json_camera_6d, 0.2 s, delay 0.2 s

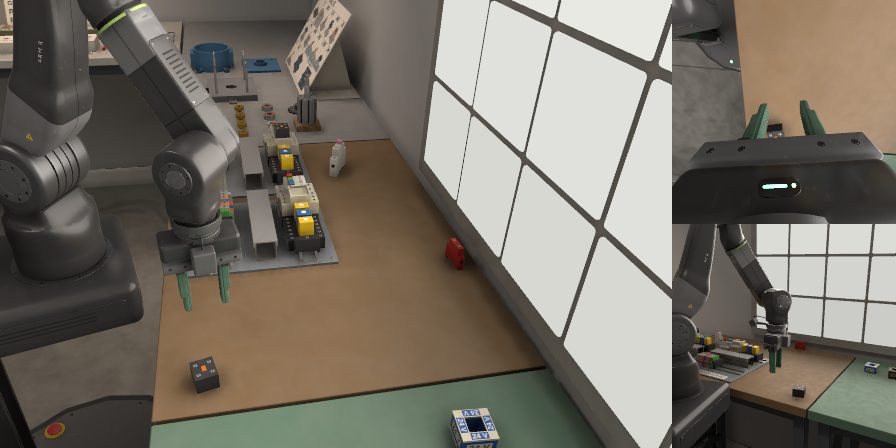R -199 113 863, -3 83 55, 93 -18 32, 45. Base. Camera 1494, 3 -84 -54
{"arm": {"position": [-0.199, 0.113, 0.863], "rotation": [-0.366, -0.520, 0.771, 0.930, -0.180, 0.320], "gripper": 0.045}, "base": [0.000, 0.000, 0.000]}

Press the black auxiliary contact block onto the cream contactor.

{"arm": {"position": [-0.190, 0.180, 0.804], "rotation": [-0.419, -0.503, 0.756, 0.908, -0.206, 0.366], "gripper": 0.045}, "base": [0.000, 0.000, 0.000]}
